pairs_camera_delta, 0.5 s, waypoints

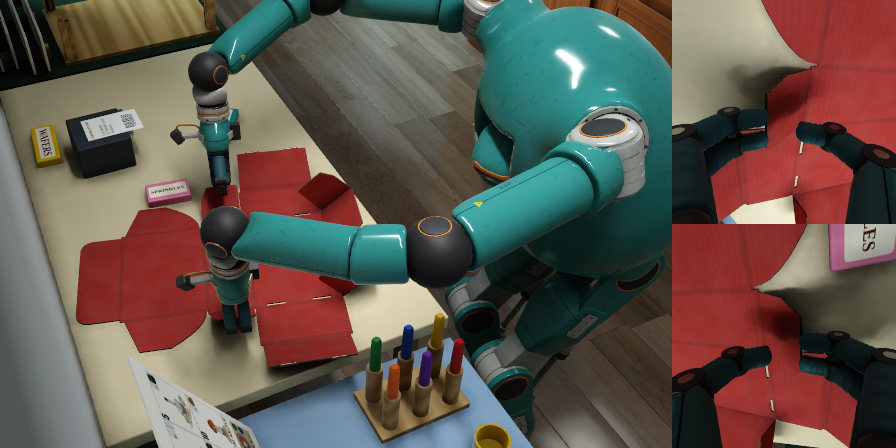R -220 -66 1543, 4 89 46, -17 -45 88, 23, tips 0 -19 129, 12 20 131, -12 20 131. L -165 141 1315, -4 56 83, -19 -82 54, 23, tips 0 19 130, 12 -21 131, -12 -21 131. Base. Camera 1039, 1 -74 -67

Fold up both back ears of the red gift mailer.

R: position x=+10 y=+18 z=-52 rotation rx=-4.3 ry=+0.5 rz=-0.9 grip=-7 thumb thumb_x=+0 thumb_y=+0 thumb_z=+0 index index_x=+0 index_y=-6 index_z=-2 middle middle_x=+0 middle_y=-7 middle_z=-2 | L: position x=-9 y=-50 z=+25 rotation rx=+4.5 ry=-0.3 rz=+0.5 grip=-8 thumb thumb_x=+0 thumb_y=+0 thumb_z=+0 index index_x=+0 index_y=+7 index_z=-2 middle middle_x=+0 middle_y=+8 middle_z=-3 | base forward=+0 left=+0 turn_left=+0.0
